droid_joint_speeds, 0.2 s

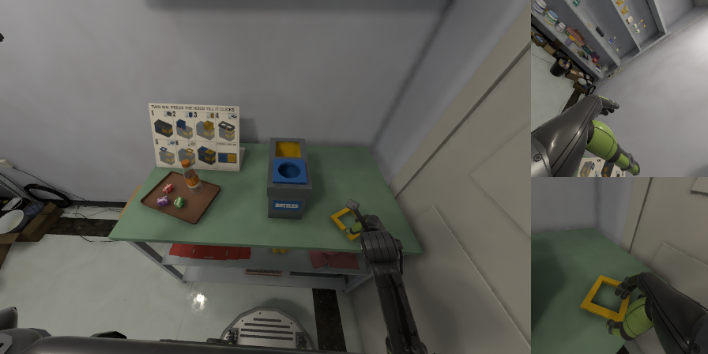R joints -9 12 -3 127 -15 -80 73, 417 -281 69, 38 20 -90, 52 -85 3, 46, tips 15 16 124, 24 77 125, 6 77 125, -10 41 66, -22 39 59. L joints 43 68 7 131 20 -108 141, 416 500 572, 98 17 -3, 17 -96 23, 96, tips 15 12 123, 21 -106 124, 4 -106 125, -13 -107 122, -28 -104 102. Torso joints 454. Base. Head 3 47. Camera 100 6 643, 68 3 -73, 5 -100 0

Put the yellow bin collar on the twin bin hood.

[0.11, 0.01, -0.14, -0.28, -0.06, 0.15, 0.11, 0.62, 0.000, 0.028, -0.001, 0.002, -0.024, -0.002, 0.000, -0.025, 0.000, 0.000, 0.000, 0.000, 0.000, 0.000, 0.000, 0.03, 0.00, -0.03, -0.01, 0.00, 0.00, 0.00, 0.00, 0.000, 0.000, 0.000, 0.000, 0.000, 0.000, 0.000, 0.000, 0.000, 0.000, 0.000, 0.000, 0.000, 0.000, 0.000, -0.004, 0.000, 0.000, 0.00, 0.00, 0.00]
